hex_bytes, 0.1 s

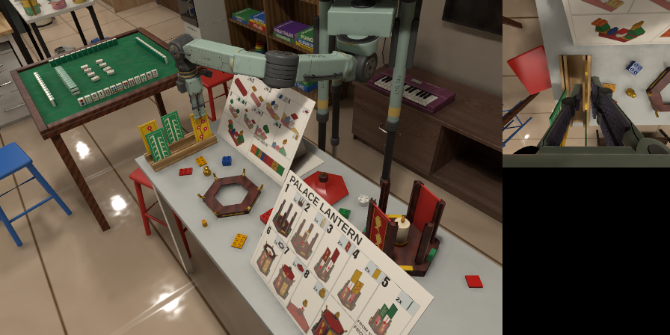R -280 734 1193, 0 100 0, 56 0 -83, 15. Base. Camera 891, -7 65 76, 99 11 0

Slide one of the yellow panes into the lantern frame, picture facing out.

802806836800800800DFF800800800
